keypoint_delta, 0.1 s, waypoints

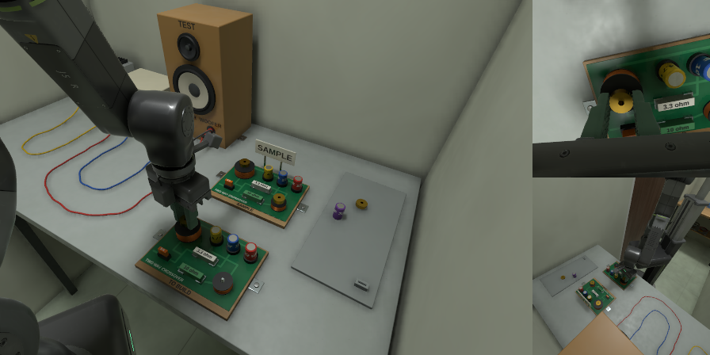R -138 452 383, 0 100 0, 82 0 -57, 25. Base. Camera 1310, 3 66 75, 100 -5 0

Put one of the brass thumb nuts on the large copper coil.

R500504500523499489477499510 B500500500
